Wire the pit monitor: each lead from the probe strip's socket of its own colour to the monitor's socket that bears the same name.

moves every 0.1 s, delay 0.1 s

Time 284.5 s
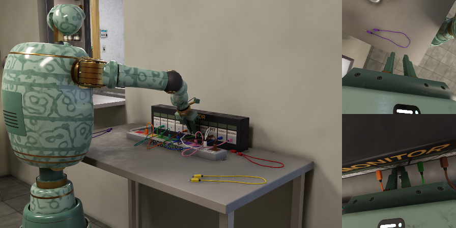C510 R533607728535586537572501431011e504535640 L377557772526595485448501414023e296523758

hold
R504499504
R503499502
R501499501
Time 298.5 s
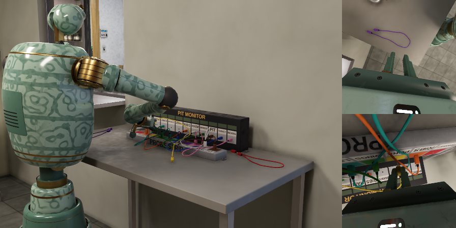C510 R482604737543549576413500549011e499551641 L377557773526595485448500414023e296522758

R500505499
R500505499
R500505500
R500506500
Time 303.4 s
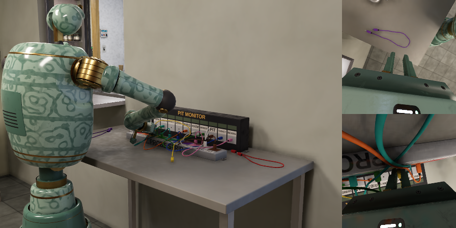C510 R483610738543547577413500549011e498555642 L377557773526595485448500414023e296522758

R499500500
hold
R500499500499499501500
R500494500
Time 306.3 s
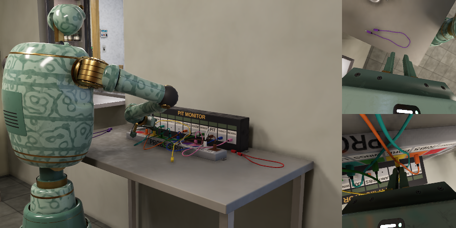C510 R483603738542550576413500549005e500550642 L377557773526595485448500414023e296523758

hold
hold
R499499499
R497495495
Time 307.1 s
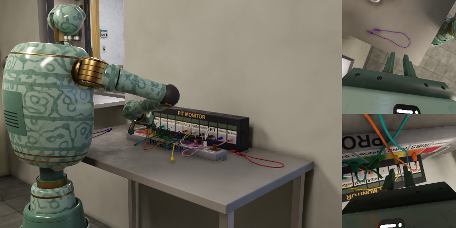C510 R479598732540554574414496550023e502548637 L377557773526595485448500414023e296522758

R487477476501508515500
R490481479500509516500
R494483480500509517500 L501500499
R498484480500510517500 L505501494500502500500
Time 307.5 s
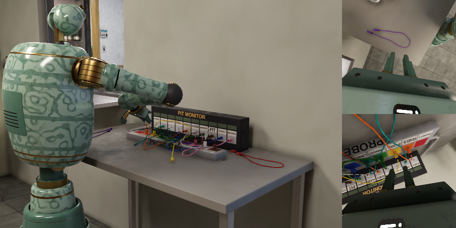C510 R475590723537560571421480558023e504546633 L377557773526595485448500414023e296522758

R502486478500510516500 L512503487500505500500
R506489477500510516500 L519505479499508501500
R510490476499510516500 L526507472499510501500
R512490476499511516500 L532508466499512501500
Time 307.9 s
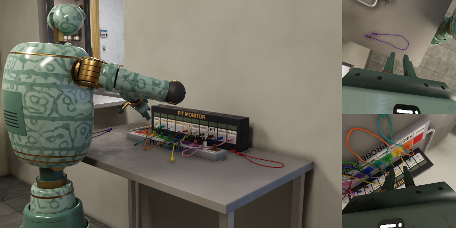C510 R475584714531568566438462568023e507543624 L382559768524595483443500418023e300524761

R512490476499511516500 L535509461498513500500
R512491476499511515500 L537510459498514500500
R512491476498512515500 L537510459498514500500
R512491476498512515500 L537509460497514500500
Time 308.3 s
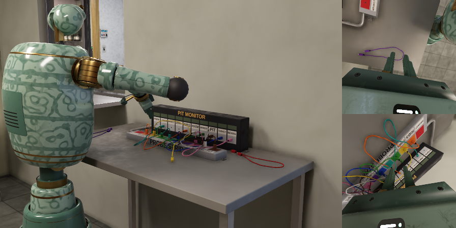C510 R481579702523576561463449578023e509537608 L398563750518595476426497432023e321531771

R512490476498512515500 L537509460497514499500
R512491476497512514500 L537510459497514499500
R512490476497512514500 L537510460497514499500
R512490476497513514500 L537510460497514498500
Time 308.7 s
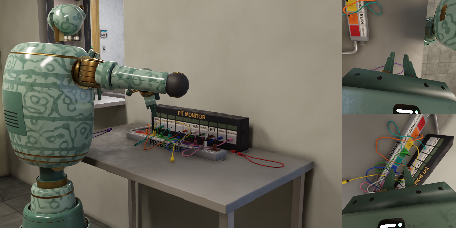C510 R485576693517582555486447583023e508533598 L412567734513594470415495447023e338535774

R512490475496513513500 L537509460496514498500
R511490475496513513500 L537509460496514498500
R512490476496513513500 L537510460496514497500
R512491476496513513500 L537510460496514497500
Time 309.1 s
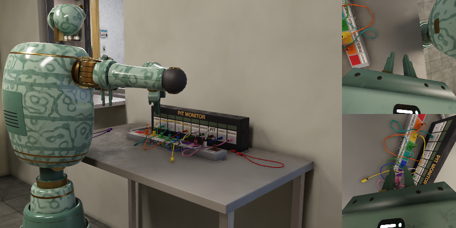C510 R490571683510587549513450586023e506528587 L427571717507593463406494467023e362540772

R511491476495514513500 L537509460496513497500
R512490476495514512500 L537510460495513497500
R512490476495514511500 L536510461495513497500e541518469
R512490476495514511500 L533509465496511496500e536516468
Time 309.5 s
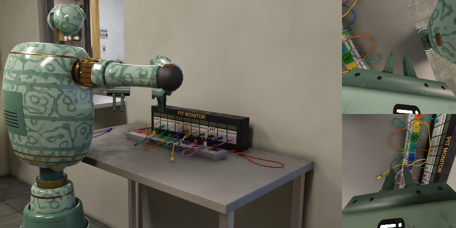C510 R496567672502591542539461583023e502525578 L443575700502590456401496487023e383546762

R511490475494514512500 L529507470496510496500e529512471
R511489475493514511500 L522506477497508497500
R512489476493514510500 L515504485498505498500
R512490477493514510500 L508502493
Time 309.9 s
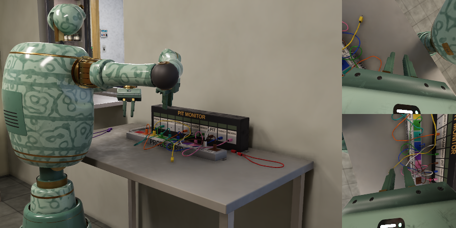C510 R501563662494594535561476575023e498523571 L455578686498587452400499503023e397551749

R511490477493514510500
R509491479494512509500
R508492482494511507500
R507494486495508505500 L500500500
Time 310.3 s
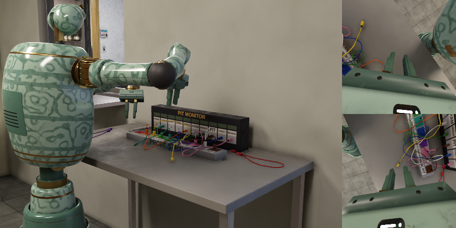C510 R505559652487595528578492563023e496522568 L458579684498587451400500505023e399551747

R505496490497506504500
R502498494498503502500
hold
R499499500
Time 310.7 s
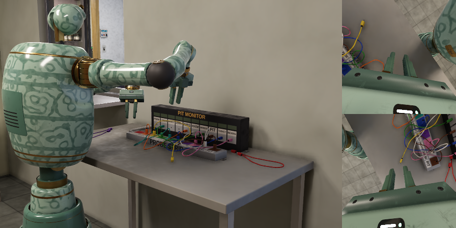C510 R508557647483596525583500555023e495522567 L458579684498587451400500505023e399551747

hold
hold
B501495500
B503485500
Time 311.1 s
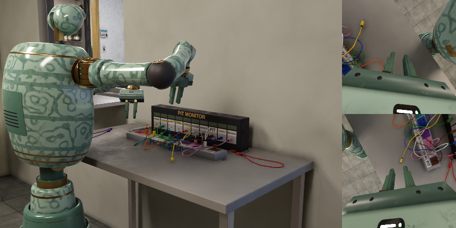C510 R508557647483596524583500555023e495522567 L458579684498587451400500505023e399552747

B505474500
B507465500
B508457500
B509452500
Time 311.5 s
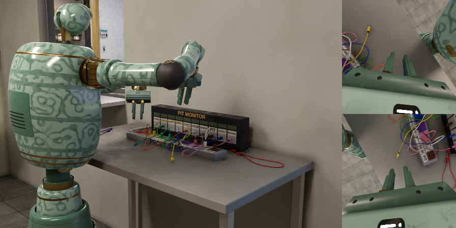C510 R520557639484596524583500555023e508522558 L470579676498587451400500505023e411552739

B510448500
B511446499
B510446499
B510449500
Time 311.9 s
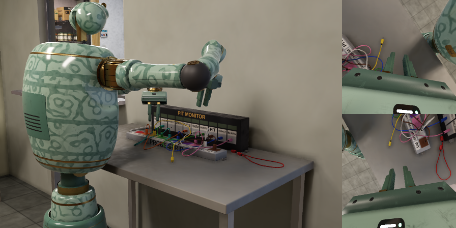C510 R537557628483596524583500555023e522522549 L487579665498587451400500505023e426552729

B509454500
B508461500
B506469500
B504479500
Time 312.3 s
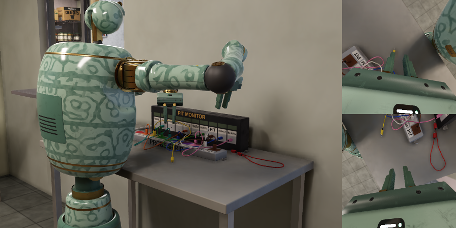C510 R555557616483596524583500555023e542522536 L505579653498587451400500505023e445551716

B502490500
hold
hold
hold
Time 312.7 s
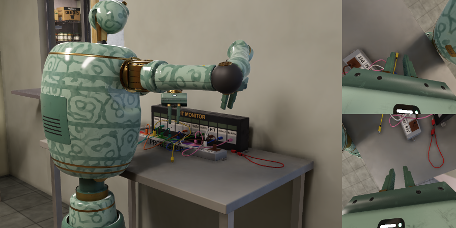C510 R556557615483596524583500555023e544522535 L506579652498587451400500505023e448551715

hold
hold
hold
L499505500
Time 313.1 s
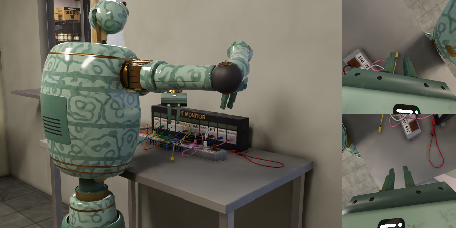C510 R557557615483596524583500555023e544522535 L507579652498587451400500505023e447551715

L499512500
L499521500
L498529501
L498537501
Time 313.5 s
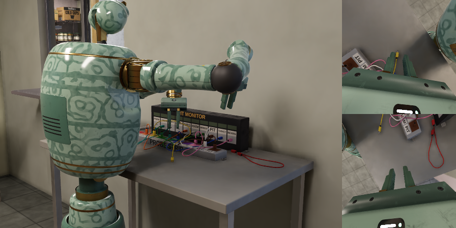C510 R557557615483596524583500555023e544522535 L506586652498587451400500505023e446555714

L498541501
L498539500
L498534501
L498524500
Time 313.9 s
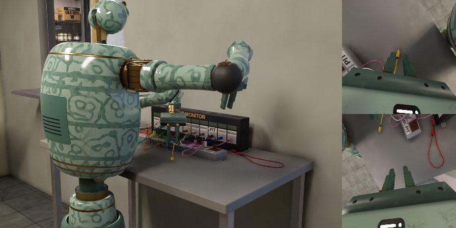C510 R557557615483596524583500555023e544522535 L506604653498587450400500505023e441567710

L498515500
L499507500
hold
hold
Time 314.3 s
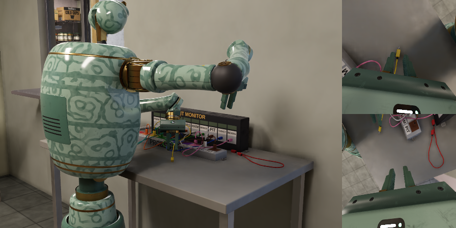C510 R556557615484596524583500555023e544522535 L505608653498587451400500505023e440569709

hold
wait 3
L500501499502499499500
L500503498504499499500
L500506496507499500500
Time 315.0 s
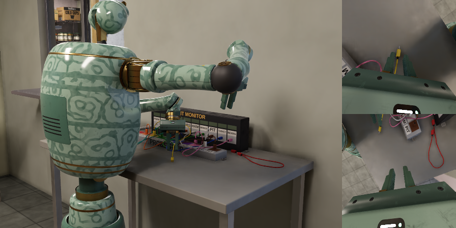C510 R556557615483596524583500555023e544522535 L506609653499588452400501504023e440569709

L500508495510499500500e506500493
L500509495511499499500
L499509495511499499500
L499510496508499500500
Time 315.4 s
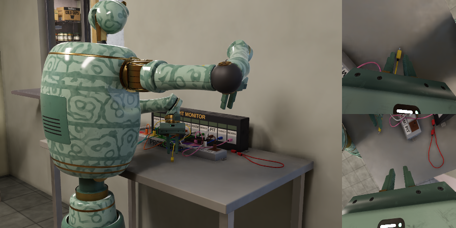C510 R557557615483596524583500555023e544522535 L506612651500594465400501503023e442569707

L500510497505499500500
L500511499
L499510500501500500500
L499506500
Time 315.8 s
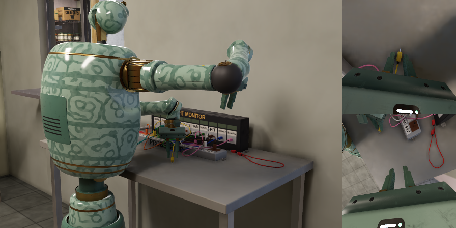C510 R557557615483596524583500555023e544522535 L506617650501596471400501502023e444569704

hold
hold
L499500500500500500477
hold
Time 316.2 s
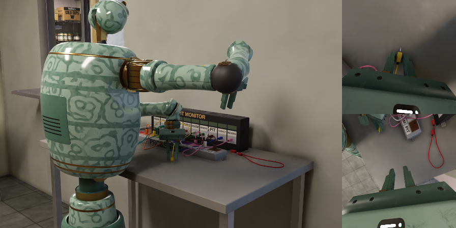C510 R556557615483596524583500555023e544522535 L506618650501596472400501502011e444570704

hold
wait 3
L500493500
L500484501500499500500
L499473506501496500500
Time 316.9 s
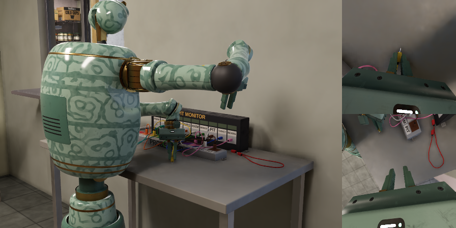C510 R556557615483596524583500555023e544522535 L505617650501596472400501502011e444569704

L497465511502493501500
L495462517503488502500
L494463522504484502500
L493465524504482502500
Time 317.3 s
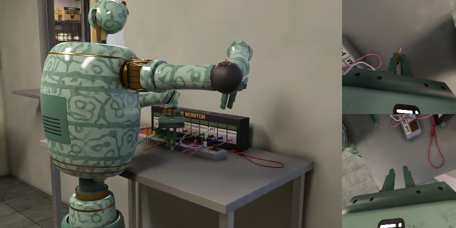C510 R556557615483596524583500555023e544522535 L504604654503597475400501491011e445561711

L493468525504482502500
L492472526504482501500e492475520
L492475528504482501500e490477519
L491480531504481501500
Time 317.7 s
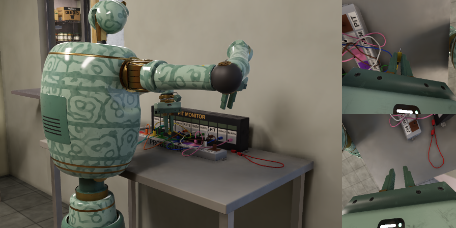C510 R557557615483596524583500555023e544522535 L501590665507598482406500465011e442549721

L490485533504481501500
L490491535503482500500
L489496537503482499500
L488498538503482499500
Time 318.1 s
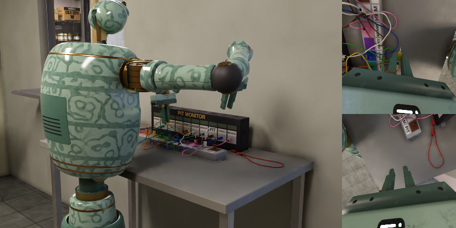C510 R556557615483596524583500555023e544522535 L498583679511599489420502440011e435541730

L488499539503482499500
L489499539503482499500e473497513
L488499539503481498500e473499511
L488498539503481497500
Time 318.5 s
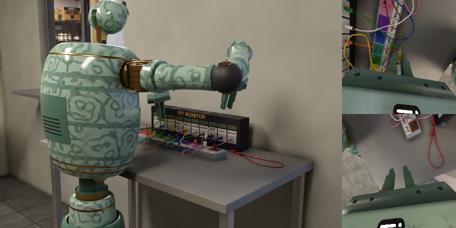C510 R556557615483596524583500555023e544522535 L493583696515599497439507421011e424538736

L488498538502482497500
L488498539502482497500
L488499539502482497500
L488499539502482496500
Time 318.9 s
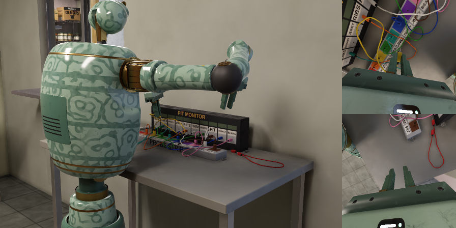C510 R556557615483596524583500555023e544522535 L488582713519598504463511408011e412537740

L488498539502482496500
L488498539501482496500
L489498538501482495500
L488499538501482494500
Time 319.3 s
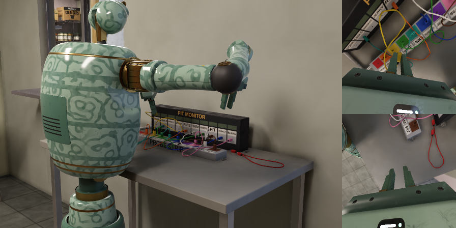C510 R556557615483596524583500555023e544522535 L483582732523596512493514401011e398536742

L488498539501482494500
L488498539501482494500
L488498538501482494500
L489499537500483494500
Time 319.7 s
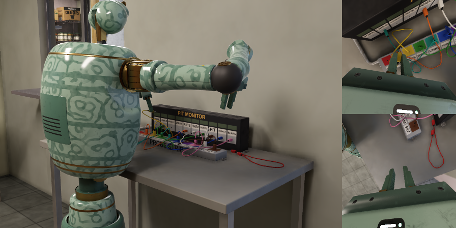C510 R556557615483596524583500555023e544522535 L478581748528594520521515403011e390537742

L490502536500483493500
L493507531500483492500
L496514526500483492500
L500522520500483492500
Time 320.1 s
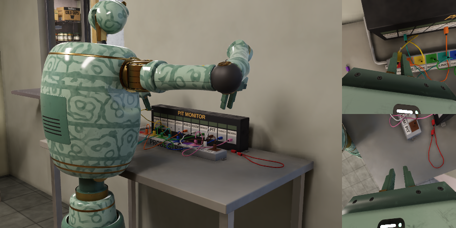C510 R556557615483596524583500555023e544522535 L475582761531591526544511411011e385538742

L503528514500484492500
L505530510500486493500
L506530507500489494500
L506528505500492495500
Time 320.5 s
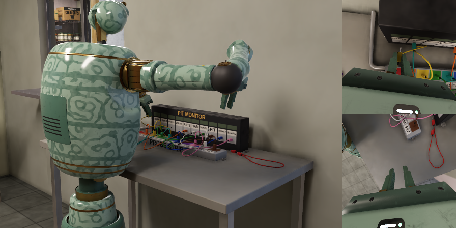C510 R556557615484596524583500555023e544522535 L476593769534588533564504423011e385543740

L505524505500494497500
L505519504500497498500
L504515503500499499500
L502509501
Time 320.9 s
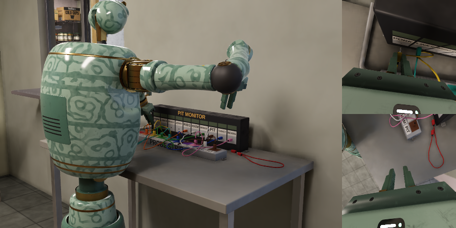C510 R556557615484596524583500555023e544522535 L479604771535586536571500430011e388549739

hold
hold
hold
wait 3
L501498502
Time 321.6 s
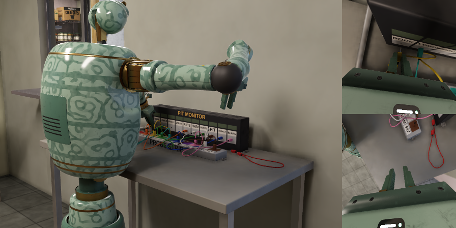C510 R556557615483596524583500555023e544522535 L479606772536586536571500430011e388550739

L503498505
L505498505
L504499504
L504500504
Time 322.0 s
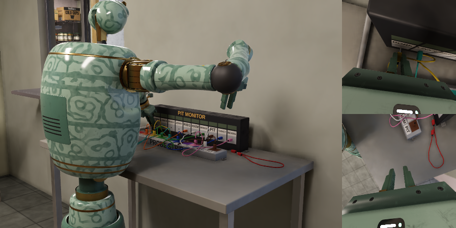C510 R556557615483596524583500555023e544522535 L481606773536586536571500430011e390550739

L504500505
L505499506
L505499506
L504499504
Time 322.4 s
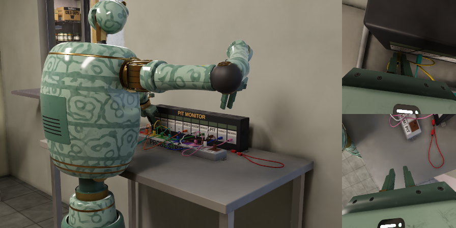C510 R556557615484596524583500555023e544522535 L482606775535587535571500430011e392550739

hold
L502499503
hold
L502499503501500499510
L501499502500500499507
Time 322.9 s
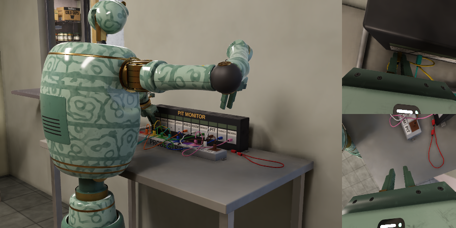C510 R556557615484596524583500555023e544522535 L482606775535587535571500430013e393550739

L499499499500500500500
L494500494
L491500491
L489501489501500499500
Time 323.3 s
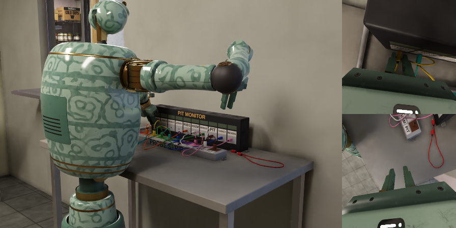C510 R557557615483596524583500555023e544522535 L481606774535587535571500430018e392550739

L489501489
L493501492
hold
hold
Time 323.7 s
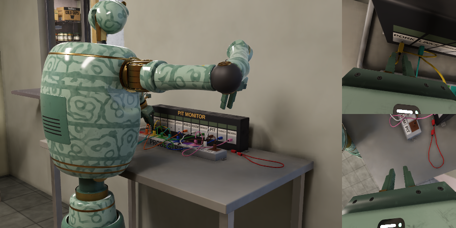C510 R556557615483596524583500555023e544522535 L478607771536586536571500430018e387550738

L500499500500500500491
hold
hold
hold
hold
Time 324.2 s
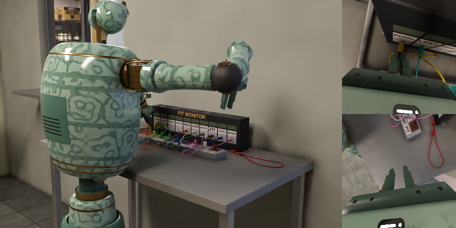C510 R556557615484596524583500555023e544522535 L478606771536586536571500430008e387550738

hold
L500500500
L502500502
L505500505
L506499507501500499500
L507498508
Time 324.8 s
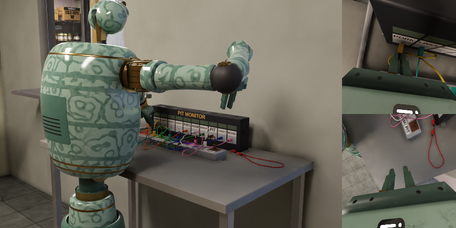C510 R556557615484596524583500555023e544522535 L479607771535587536571500430008e388551738

L507499508
L507498509
L507498509502499498500
hold
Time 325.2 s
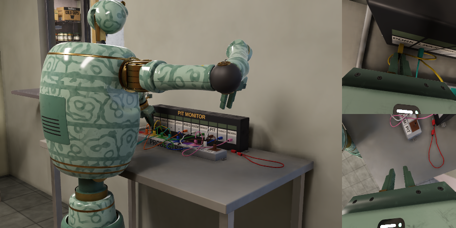C510 R556556615484596525583500555023e544522535 L479607772535587535571500430008e389551738

hold
R504504507 L505498506502500498492
R507509514501501501500 L502498504
R512516524502502501500 L501500502
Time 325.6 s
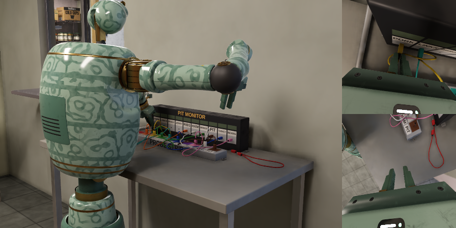C510 R557557616483595525583500555023e545522536 L479606772536586536571500430002e389550738

R515521532503503501500 L500503501501500499521
R517525538503504501500 L500502500
R519527541504505501500 L500501501
R519528543504505501500 L499493500
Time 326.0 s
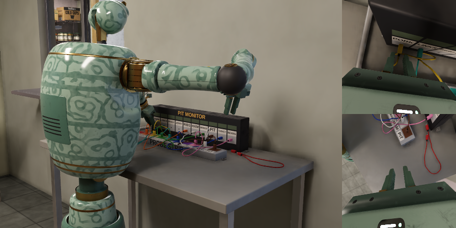C510 R562566628483594528586500552023e550524544 L479606772537586537571500430023e388551738

R519528542504504501500 L498484498500501500500
R519528543505504501500 L496472496500504502500
R520528543505505501500 L495462494500507504500
R520529542505505501500e507514538 L493459491500512506500
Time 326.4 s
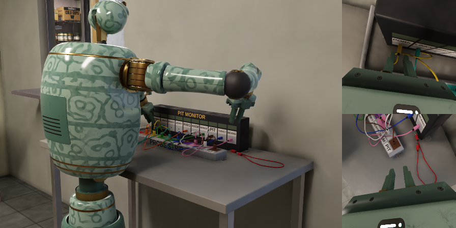C510 R571578646482592535588500547023e556530559 L478600771537586536569500428023e387548739

R519531541504505501500 L491460489499516507500
R517535537504505501500 L487465488498518507500
R515539533505504501500 L484470487498518507500
R512539527505504501500 L479475486499518507500
